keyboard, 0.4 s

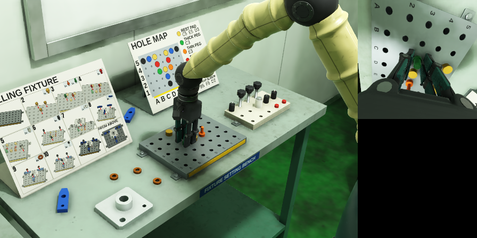R 49 862 1275, 0 100 0, -71 0 70, 26. Camera 913, 2 53 85, 100 -3 0

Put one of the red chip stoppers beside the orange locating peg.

> d18 r34 w13
